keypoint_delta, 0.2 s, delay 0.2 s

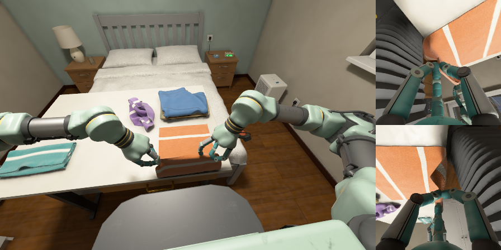R 93 483 281, -35 93 -10, -34 -22 -91, 21, tips 0 1 144, 7 11 141, -36 20 146. L -120 483 251, 44 90 2, -13 5 99, 0, tips 0 10 148, 5 -2 147, -3 -7 146. Base. Head -8 48. Camera 1434, 0 74 67, 100 0 0

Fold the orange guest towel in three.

R493531531516507485505490460t500522482i479481482m500500500 L498530531492511512503490430t500469477i466519466m531523468 B500500500 E500500
